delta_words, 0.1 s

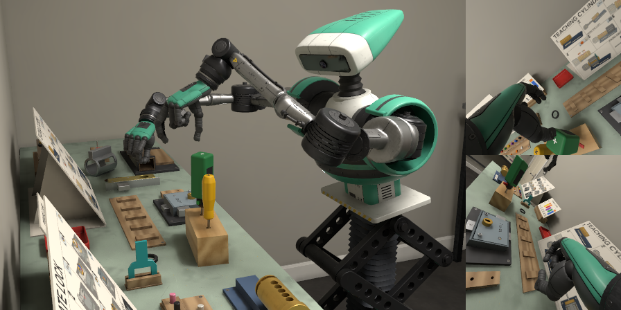R -281 470 1638, -14 95 -26, -18 -29 -94, 8, tips 17 31 106, 18 63 107, 7 43 74, -10 41 66, -21 39 59. L -128 308 1313, -5 100 -2, 96 5 29, 62, tips 15 -8 125, 23 -85 125, 6 -86 125, -10 -40 66, -21 -39 60. Base. Camera 577, 0 26 97, 100 1 0

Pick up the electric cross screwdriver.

R left 2 up 1 away 1 tipaway 0 open 1t500500500i500499500m500500500r500500500l500500500 L right 20 down 4 near 1 tipaway 1 ccw 17 tipright 1 close 1t500500500m500500500r500500500l500500500 B500500500
